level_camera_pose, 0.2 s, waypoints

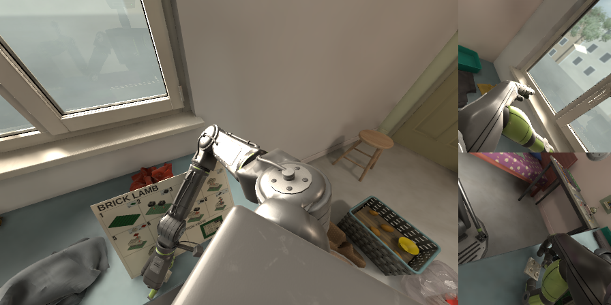R -222 680 83, -12 99 5, -39 -1 -92, 28, tips 16 17 107, 16 77 107, 6 44 74, -10 40 66, -22 39 60. L -523 195 -4, -13 12 98, 99 2 13, 96, tips 15 12 123, 21 -106 124, 4 -106 125, -13 -107 122, -28 -104 102. Head -59 44. Camera 1422, 0 70 72, 100 0 0
R444670271488599505461499408028t500500500i500500500m500500500r500500500l500500500 L369549249487512598599502513096t500500500i500500500m500500500r500500500l500500500 E500500

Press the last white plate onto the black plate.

R445671271487599505461499408029i500501500m500500499l500500499
